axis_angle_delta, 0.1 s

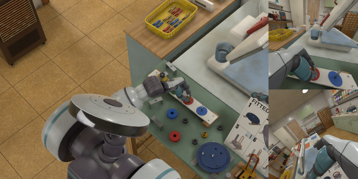R 618 -284 1386, 43 77 -47, 87 -50 -2, 119, tips 21 -14 152, 30 130 154, 6 130 155. L 693 139 861, 20 -55 -81, -93 -36 1, 1, tips 22 -41 153, 25 -70 155, 9 -55 79. Camera -258 -520 2547, 39 44 -81, 68 -73 -6

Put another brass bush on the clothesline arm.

right position: 0.0 0.0 0.0; thumb: 0.0 0.0 0.0
left position: 0.0 0.0 0.1; gripper: 0.0; thumb: 0.1 -0.4 -0.1; index: 0.1 0.3 -0.1; middle: 0.0 0.0 0.0
